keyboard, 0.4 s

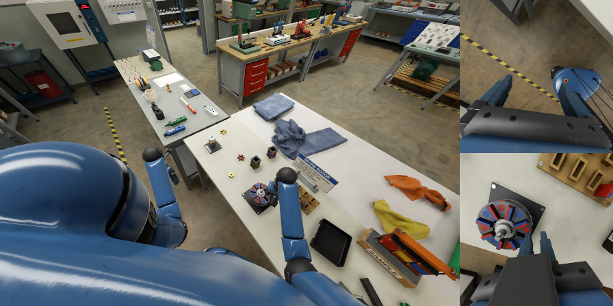R 226 760 308, 0 100 0, 95 0 -33, 18. L -328 731 409, -2 100 6, 88 4 -47, 94. Base. Camera 862, 0 78 62, 100 0 0

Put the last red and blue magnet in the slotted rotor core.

R> d111 w1 e24
